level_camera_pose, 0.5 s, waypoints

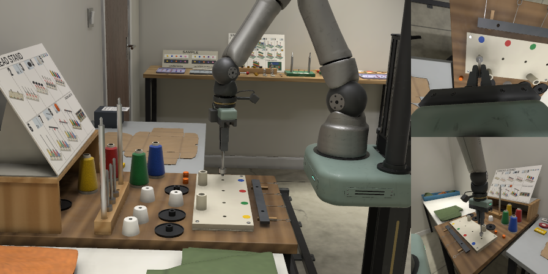R 64 429 1451, 1 100 0, 20 0 -98, 7. Camera 1353, 1 27 96, 100 -2 0
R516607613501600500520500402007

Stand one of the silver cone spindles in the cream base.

R516609613501600500520500402000
